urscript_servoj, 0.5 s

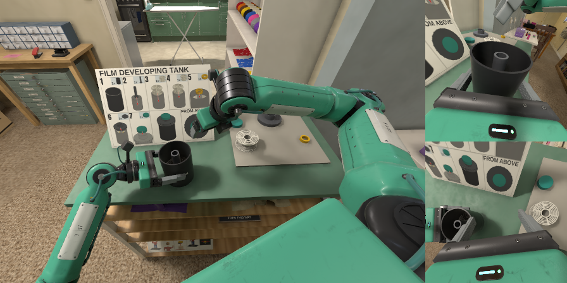R joints 77 54 -65 135 -115 96 69, 506 -205 1009, 51 5 -86, 10 -100 0, 99. L joints 26 15 -35 109 -97 64 -46, 497 -82 905, -4 -97 -26, -100 4 -1, 98. Torso joints 574. Camera 128 -36 1367, 64 -30 -71, -43 -90 0
servoj([1.3486, 0.9388, -1.1324, 2.3605, -2.0072, 1.6722, 1.2073]) # right
rq_move(25) # right
servoj([0.4564, 0.2577, -0.6034, 1.8953, -1.6873, 1.1250, -0.8104]) # left
rq_move(28) # left
set_torso([0.574])

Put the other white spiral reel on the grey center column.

servoj([1.2088, 1.2601, -1.1452, 2.3232, -2.1113, 1.5247, 1.2361]) # right
rq_move(19) # right
servoj([0.4578, 0.2572, -0.6033, 1.8948, -1.6870, 1.1256, -0.8091]) # left
rq_move(56) # left
